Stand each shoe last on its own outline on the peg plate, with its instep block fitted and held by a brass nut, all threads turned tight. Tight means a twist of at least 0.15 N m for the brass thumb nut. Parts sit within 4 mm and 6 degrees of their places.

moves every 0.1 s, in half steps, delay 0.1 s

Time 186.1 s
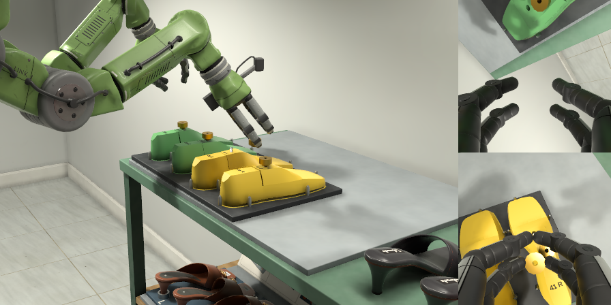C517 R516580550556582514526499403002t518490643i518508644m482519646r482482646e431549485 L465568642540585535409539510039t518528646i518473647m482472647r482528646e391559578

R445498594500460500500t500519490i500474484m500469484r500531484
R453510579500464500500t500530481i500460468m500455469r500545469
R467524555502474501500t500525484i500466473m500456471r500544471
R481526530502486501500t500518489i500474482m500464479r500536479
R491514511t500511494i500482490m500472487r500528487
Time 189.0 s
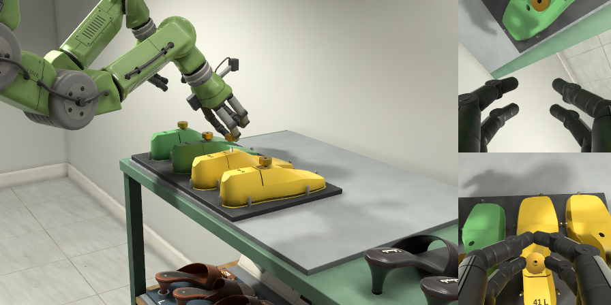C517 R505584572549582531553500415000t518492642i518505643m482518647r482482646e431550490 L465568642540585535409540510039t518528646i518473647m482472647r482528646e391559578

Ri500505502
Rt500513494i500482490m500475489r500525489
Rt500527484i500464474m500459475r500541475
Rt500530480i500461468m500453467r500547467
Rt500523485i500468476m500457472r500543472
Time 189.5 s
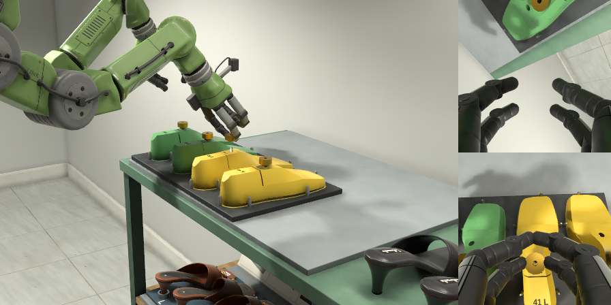C517 R505584572549582531553500415000t518494642i518504642m482517646r482483646e431550490 L465568642540585535409540510039t518528646i518473647m482472647r482528646e391559578

Rt500517490i500475484m500465480r500535480
Rt500510494i500483491m500473487r500527487
Rt500504498i500492497m500482493r500518493
Rt500497501i500502501m500491497r500509497
Rt500494502i500507503m500496499r500504499
Rm500496499r500504499
Rt500506498i500492497m500483494r500517494
Rt500521489i500471482m500465482r500535482
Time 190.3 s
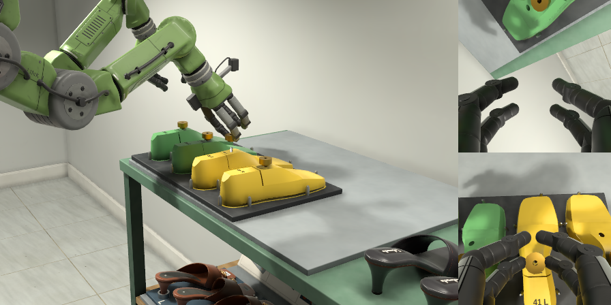C517 R505584572549582531553500415005t518489644i518510645m482519646r482482646e431550490 L465568642540585535409540510039t518528646i518473647m482472647r482528646e391559578

Rt500531480i500459467m500453467r500547467
Rt500523485i500468475m500457472r500542472
R499504498t500516490i500476483m500465480r500535480
R499508498t500509494i500484490m500473487r500526487
R499510498500498500500t500503498i500493496m500482493r500517493
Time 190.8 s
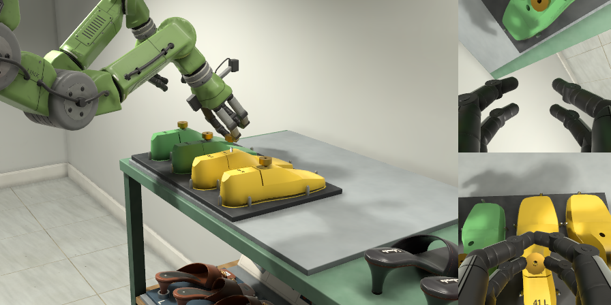C517 R505585572549582531553500415000t518495642i518504642m482518646r482483646e431550490 L465568642540585535409540510039t518528646i518473647m482472647r482528646e391559578

R499510498t500496502i500502502m500492498r500507498
R501510498t500494502i500507503m500497499r500504499
R499510498i500506503m500496499
R499510498t500505498i500493497m500485495r500515495
R498510499t500520490i500472483m500467483r500533483
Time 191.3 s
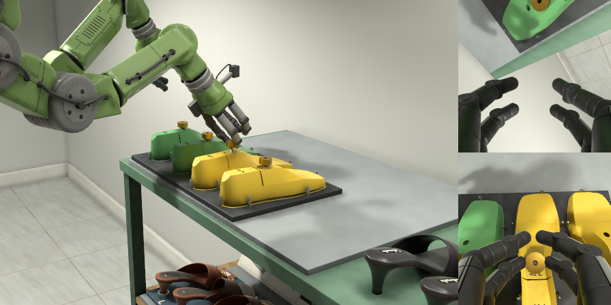C517 R505588572548582531554500416005t518488644i518510645m482519647r482482647e431551490 L465568642540585535409540510039t518528646i518473647m482472647r482528646e391559578

R499506498t500531480i500459466m500453467r500547467
R499502498t500525483i500466472m500455470r500544470
Rt500518488i500473481m500463478r500537478
Rt500511493i500481488m500471485r500529485
Rt500505497i500490494m500480491r500520491
Rt500498500i500499500m500489496r500511496
Rt500494502i500507503m500496499r500503499
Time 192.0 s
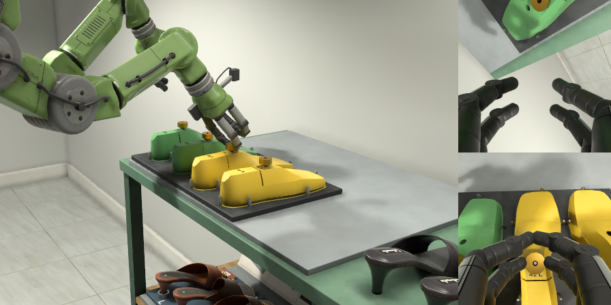C517 R505589572548582531554500416000t518493642i518504643m482518646r482483646e431551490 L465568642540585535409540510039t518528646i518473647m482472647r482528646e391559578

Rt500494502m500496499r500504499
Rt500501500i500499500m500489497r500511497
Rt500517492i500477486m500470486r500530486
Rt500529482i500462470m500456471r500544471
Rm500455470r500545470
